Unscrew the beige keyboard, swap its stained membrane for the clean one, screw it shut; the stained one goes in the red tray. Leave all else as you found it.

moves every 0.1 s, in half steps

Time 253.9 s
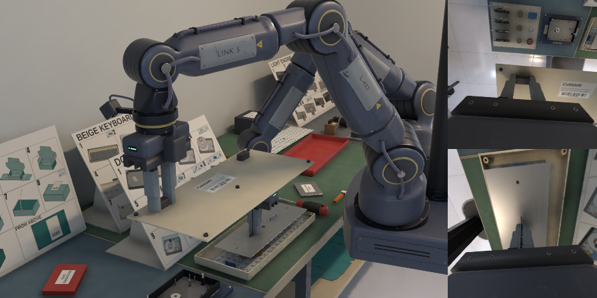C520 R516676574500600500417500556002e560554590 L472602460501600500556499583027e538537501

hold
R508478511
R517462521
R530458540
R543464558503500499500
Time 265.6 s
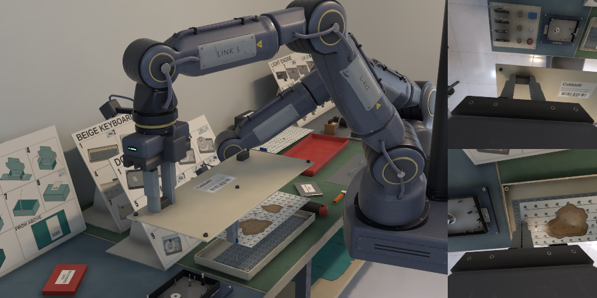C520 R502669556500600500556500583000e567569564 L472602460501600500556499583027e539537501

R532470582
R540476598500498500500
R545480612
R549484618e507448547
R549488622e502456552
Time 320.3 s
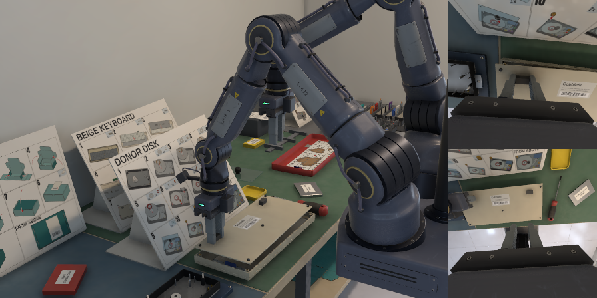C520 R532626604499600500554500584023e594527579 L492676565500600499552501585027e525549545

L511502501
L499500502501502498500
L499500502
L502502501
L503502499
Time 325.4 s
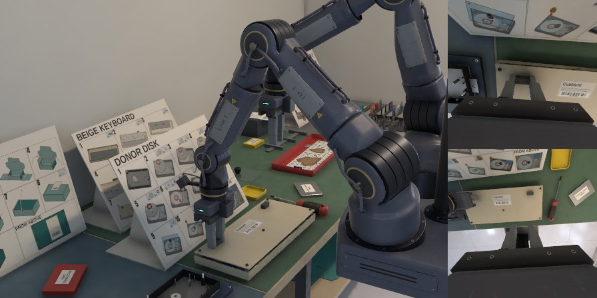C520 R532626604499600500554500584023e594527579 L491679566501600500555499584027e522552546

L503500499500500500500
L503502499
L504502502
hold
L501498503
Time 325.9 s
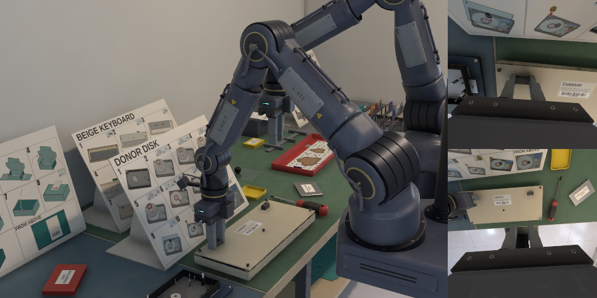C520 R531626604499600500554500584023e594527579 L491680566501600500555500584027e522552546

L498498499500500500500
L499498497
L503498495
hold
L505496498
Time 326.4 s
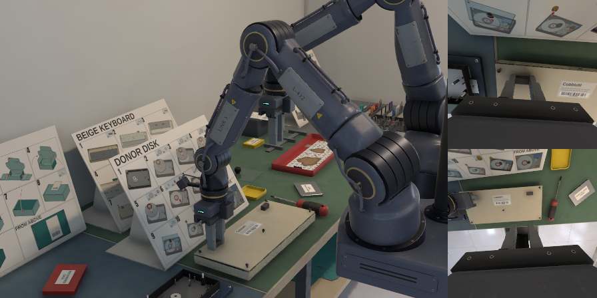C520 R532626604499600500554500584023e594527579 L491680566501600500555500584027e522552546

hold
L502498501
L501498503
hold
hold
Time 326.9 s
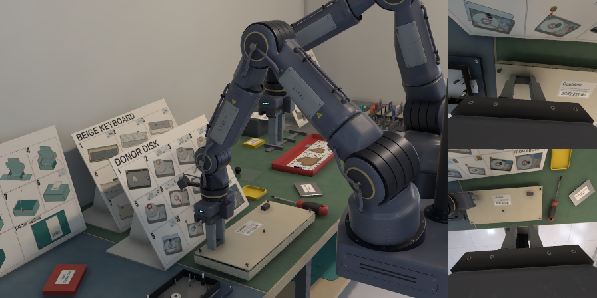C520 R531626604499600500554500584023e594527579 L491680566501600499555500583027e522552546

hold
hold
hold
L501496503
L501494503
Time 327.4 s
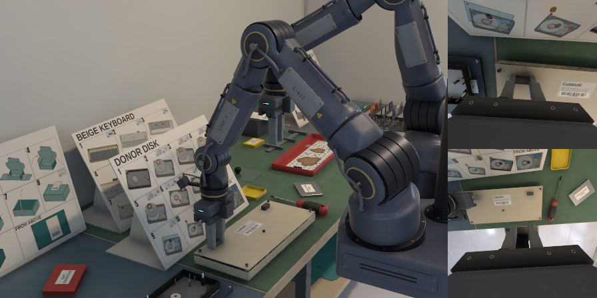C520 R531626604499600500554500584023e594527579 L491680566501600499555500583027e522552546

L503494504
L504492502
L504492502
L504490502
L503488504
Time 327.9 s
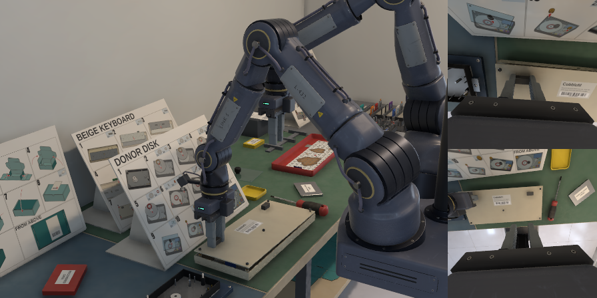C520 R531626604499600500554500584023e594527579 L491678566500600498555502583027e524551547

L503488504
L504488502
L508488497505494498500
L510490493506490496500
L506496496
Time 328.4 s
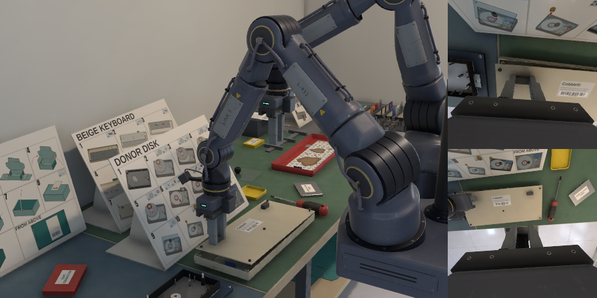C520 R532626604499600500554500584023e594527579 L492677565500600497552502585027e526550547

L502500501506498496500
hold
L501498503504502497500
L501500503
L504502502
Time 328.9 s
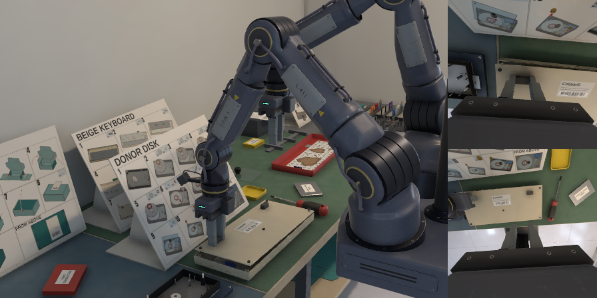C520 R532626604499600500554500584023e594527579 L492677566500600498553501585027e524550546

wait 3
L503498499
L504498497
L504496497
L504492497
L503490499
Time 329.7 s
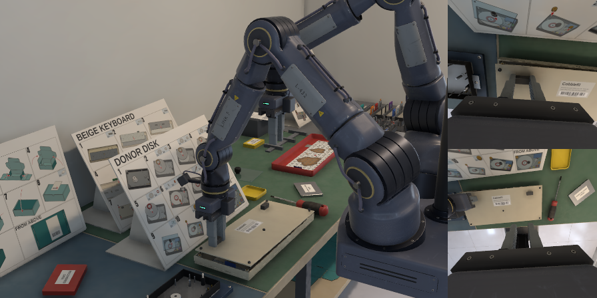C520 R532626604499600500554500584023e594527579 L492677565500600498553501585027e524550546

L502490501
L502492501
hold
hold
L504496502506500496500
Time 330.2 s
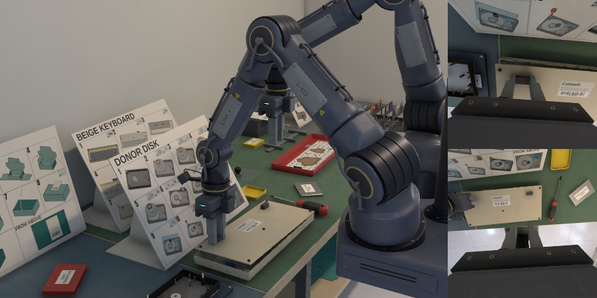C520 R532626604499600500554500584023e594527579 L492676565500600497553503585027e525550546

hold
R504502497
R507526490502500501500 L504496502504500495500
R510552478503500504500 L503498499
R512570470505502504500 L502500496500500496500
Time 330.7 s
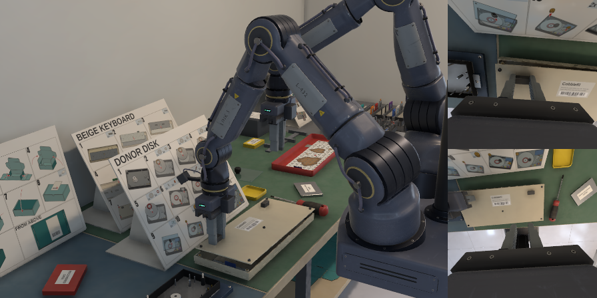C520 R532630602499600501554500584023e593528577 L492676566501600499553500585027e524549545

R513576468504502506500 L503500499
R513580467504502506500 L502502501499500497500
R515580467504502506500 L500502500499500497500
R512574470504502506500 L501500498500500496500
R512564475502502505500 L503498499500500496500
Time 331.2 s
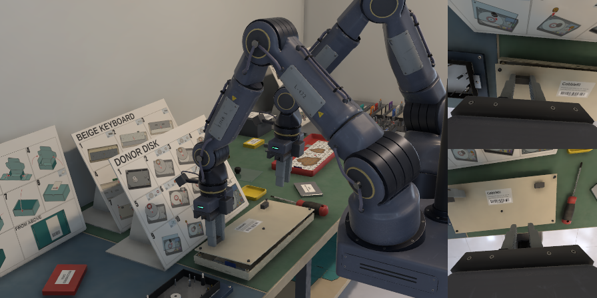C520 R535653593494600505555499583023e584533571 L492677565503600497553500585027e523551545

R508538484 L502500501499500497500
R505516494501500503500 L502500501499500497500
L502498501499500497500
hold
hold
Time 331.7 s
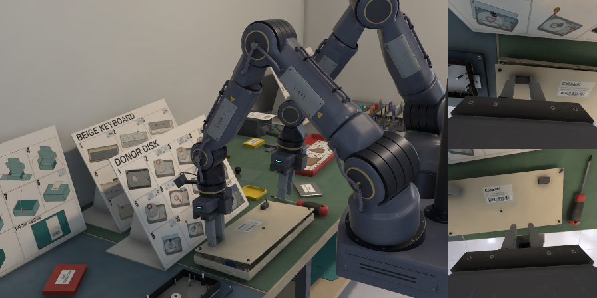C520 R536659591492599506556500583023e581535570 L491678565505600496553501585027e523552546

hold
hold
L503498499503500499500
L503498499504500500500
hold
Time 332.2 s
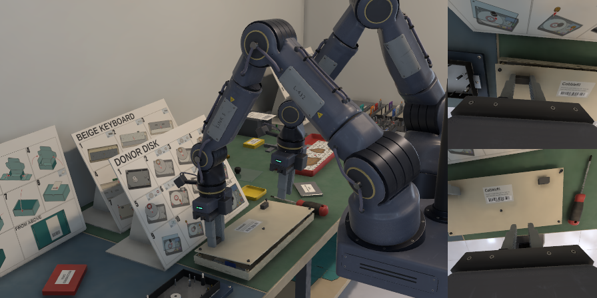C520 R536658591492599506556500583023e581535570 L491678565505600497553500585027e522551545

L502496501504500502500
L502496501504500502500
L502496501504500500500
L502498501504502500500
L502498501504502500500
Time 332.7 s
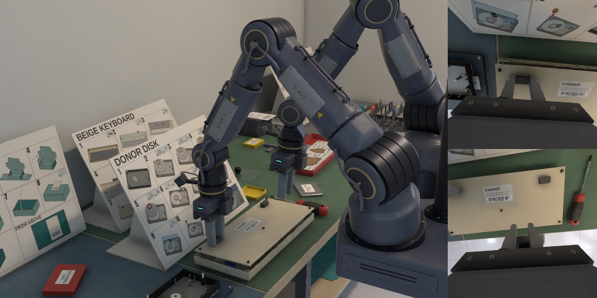C520 R536658591492599506556500583023e581535570 L491678565503600500554498584027e522551544

L502498501504500500500
L502496501504500500500
hold
L503498499502500501500
L503498499
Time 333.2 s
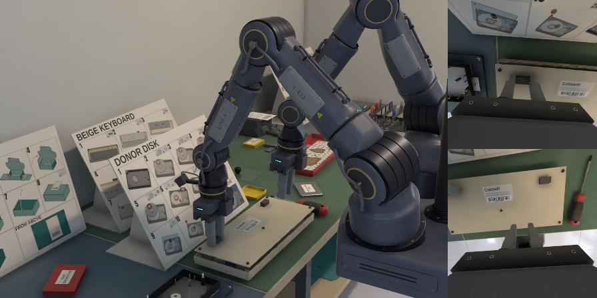C520 R536658591492599506556500583023e581535570 L491678565502600502554497584027e522550543

hold
hold
L502498501501500498500
L502498501499500497500
hold
L502496501499500497500
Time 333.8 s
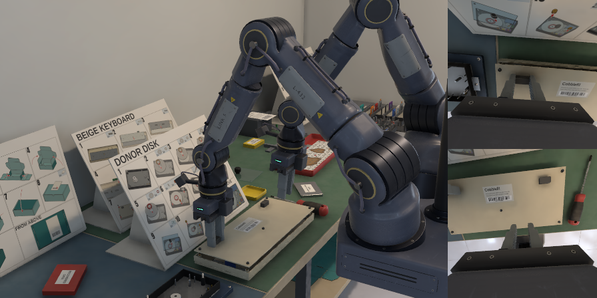C520 R536658591492599506556500583023e581535570 L491678565502600501554498584027e522550543

L502496501497500496500
hold
L502498501
hold
hold
L501498498
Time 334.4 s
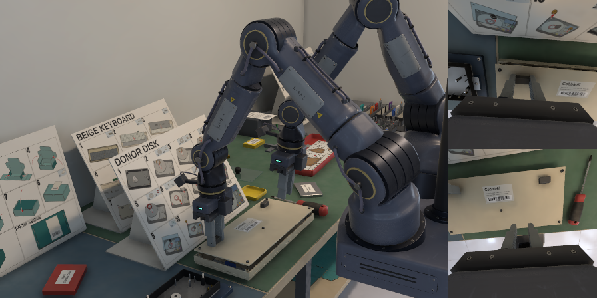C520 R536658591492599506556500583023e581535570 L491677566503600500554499584027e522551544

hold
L500500500
L502500501
L503502499
L504502500
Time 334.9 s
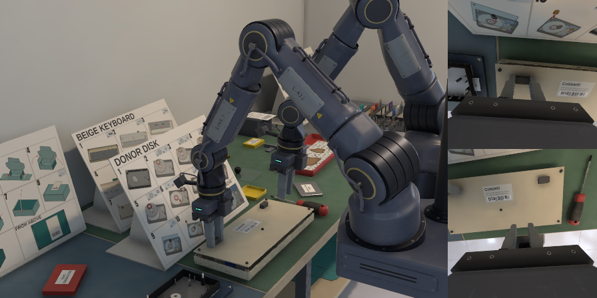C520 R536658591492599506556500583023e581535570 L491678565503600500554499584027e522551544

hold
L502498501
hold
hold
hold
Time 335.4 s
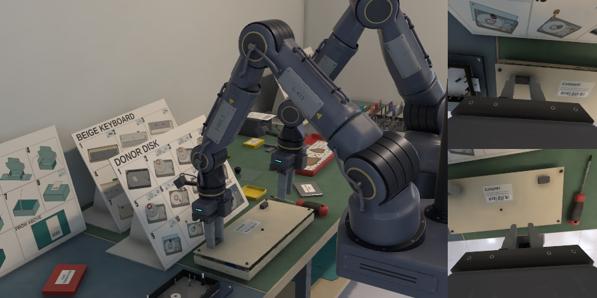C520 R536658591492599506556500583023e581535570 L491679565503600500554499584027e521552544

hold
L504496502
L503496504
L503494504
hold
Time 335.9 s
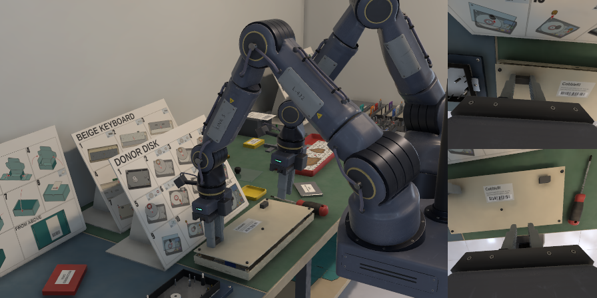C520 R536658591492599506556500583023e581535570 L491678566503600500554499584027e522552545

L502494501
L503492499
L503494499503500499500
L503496499504500500500
L503498499504500500500
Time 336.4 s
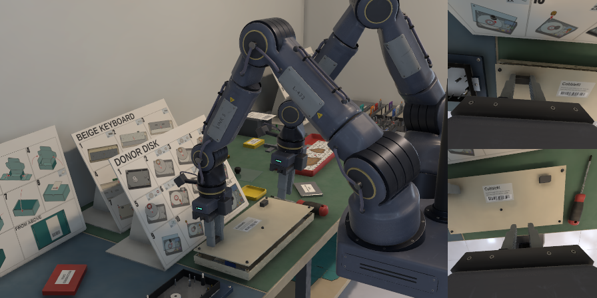C520 R536658591492599506556500583023e581535570 L491677566503600501554498584027e522551544

L503498499504500500500
L502500501
L502502501
L504504502
hold
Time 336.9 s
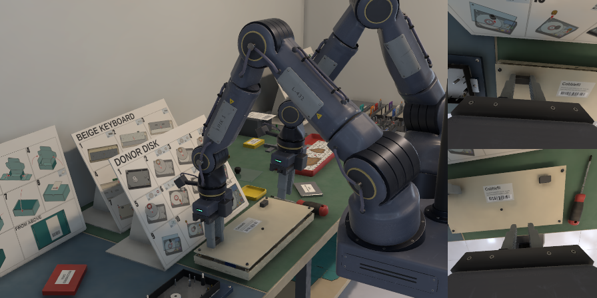C520 R536658591492599506556500583023e581535570 L491679566503600502554497584027e521551543

L503500499
hold
hold
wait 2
L502498501502502501500
hold
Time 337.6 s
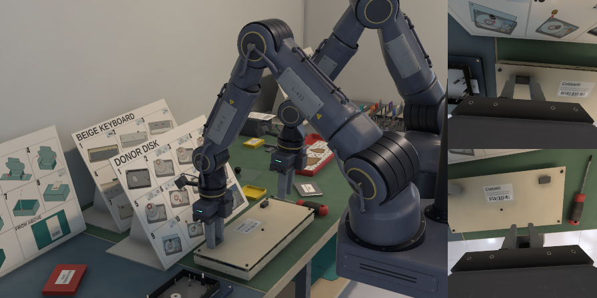C520 R536658591492599506556500583023e581535570 L491679566502600503555497584027e521551543

hold
hold
L503498499
hold
L503498499501498498500
hold
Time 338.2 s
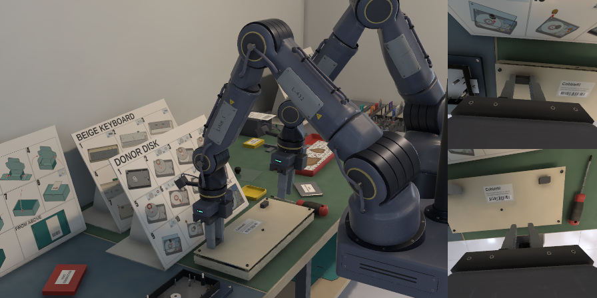C520 R536658591492599506556500583023e581535570 L491679566502600503554497584027e521551543

hold
hold
hold
L502498501
L502500501
hold
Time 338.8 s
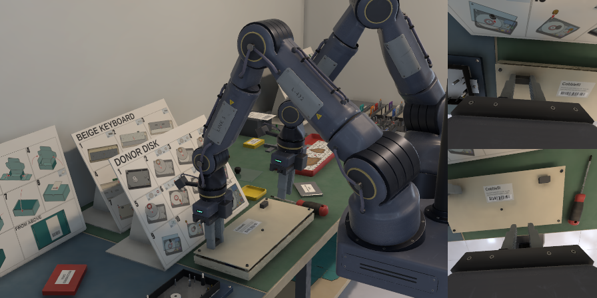C520 R536658591492599506556500583023e581535570 L491679566502600502554497584027e521551543

L502500501
hold
hold
L503498499
hold
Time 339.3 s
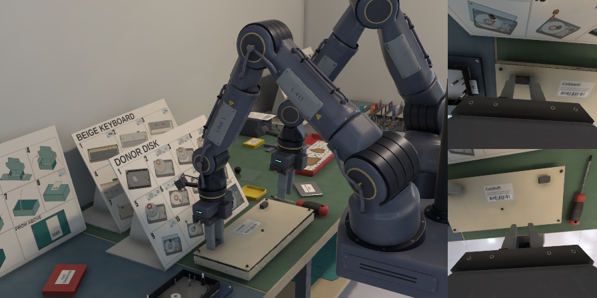C520 R536658591492599506556500583023e581535570 L491680566502600502554497584027e520552543

hold
hold
hold
hold
L504496500
hold
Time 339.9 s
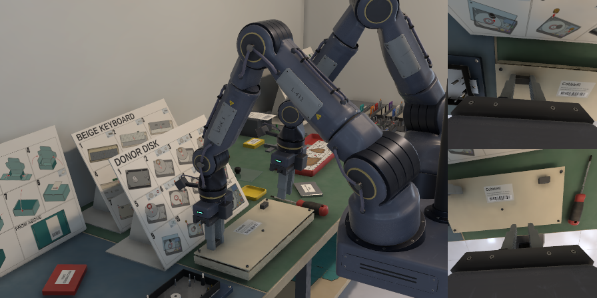C520 R536658591492599506556500583023e581535570 L491680566502600503554497584027e520552543

L503496499502500501500
L503496499
L503496499500500500500
L503496499500500500500
L502496501
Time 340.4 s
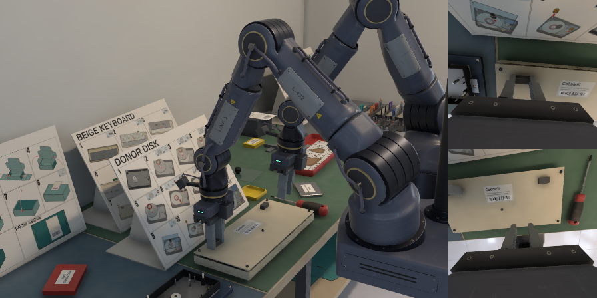C520 R536658591492599506556500583023e581535570 L491679565501600502554498584027e521551544

hold
hold
hold
hold
L504496500
hold
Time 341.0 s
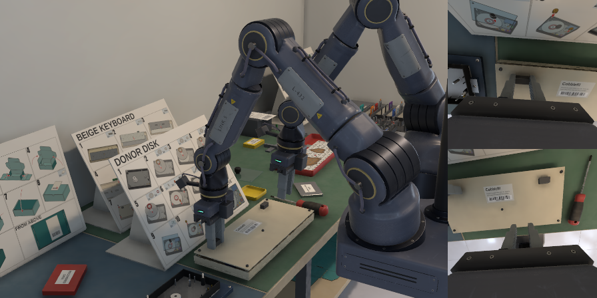C520 R536658591492599506556500583023e581535570 L491679566501600502554498584027e521551544

hold
hold
hold
hold
hold
L503498499
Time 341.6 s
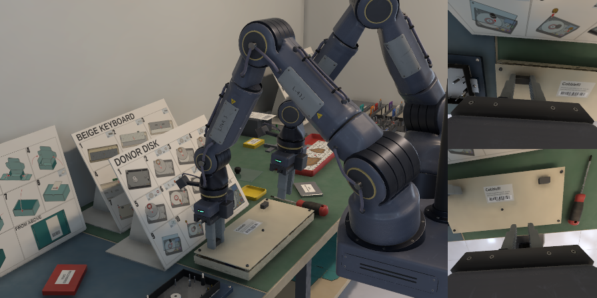C520 R536658591492599506556500583023e581535570 L491679566501600502554498584027e521551544

hold
L503500499
hold
L502500501
hold
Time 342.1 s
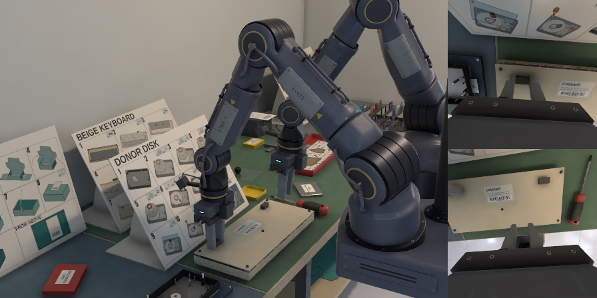C520 R536658591492599506556500583023e581535570 L491679565501600502554498584027e521551544

hold
L503498499
hold
L503498499502500496500
hold
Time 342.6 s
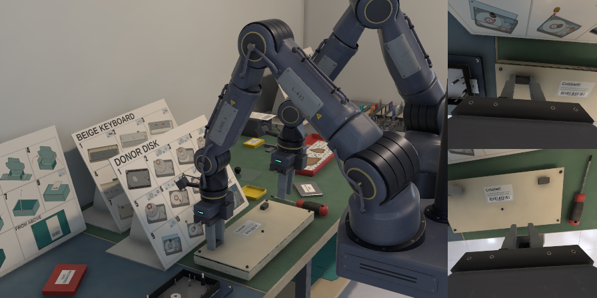C520 R536658591492599506556500583023e581535570 L491680565501600502554497584027e521551544

hold
hold
L504500502
L504504502
L504506502
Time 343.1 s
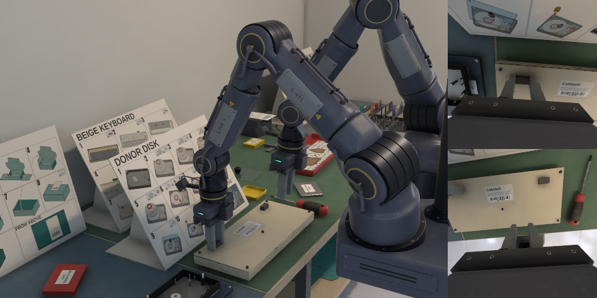C520 R536658591492599506556500583023e581535570 L491681566502600502554497584027e520552544

L502504501
hold
hold
hold
R507500514498478499515e496498522 L503500499501500503515
R512502530498456499500e495492553 L503496499
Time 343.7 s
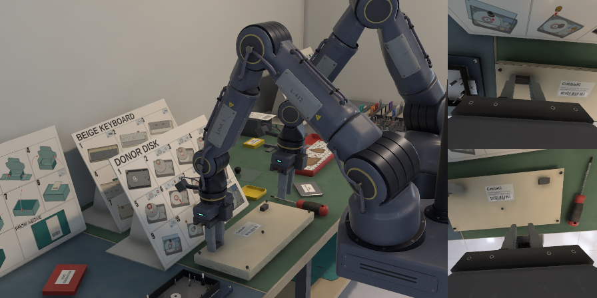C520 R536659592492600505550500586023e581535572 L491681566502600502554497584027e520553544

R518504542499438497500e498488579 L503476499
R521504545501426498500 L503450499502502501500
R522502543501420498500 L504422491505502504500
R521502541499422497500 L505410476504502506500
R521504541499418497500 L505396461505502509500
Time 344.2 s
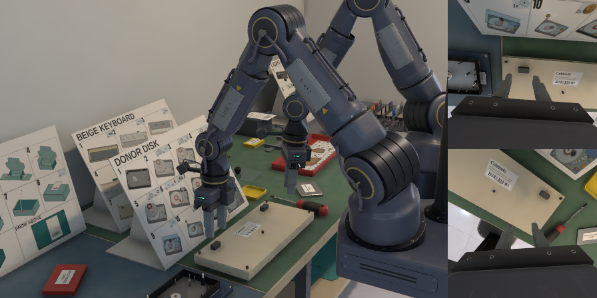C520 R541660603493600499487500599038e582533594 L491667563498600504555497584042e527542537

R519506540501420498500 L508390451505504509500
R520504538503420499500 L509386443507504510500
R519504535503420499500 L510390441507504510500e571442401
R518506537501420498500 L508390440506506511500
R517508539502418496500 L508388440506506511500
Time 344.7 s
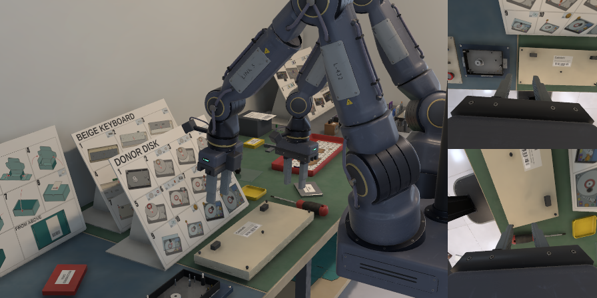C520 R545661613496600496428500569038e586534612 L493640550490599510558497582042e546525510

R516508536503420499500e509512542 L509392438506504511500
R517508539504418500500 L508388435507504512500
R518508537504420500500 L509392434506504511500
R517510539502422501500 L508392435506504511500
R517516539502420501500 L508392435506504511500
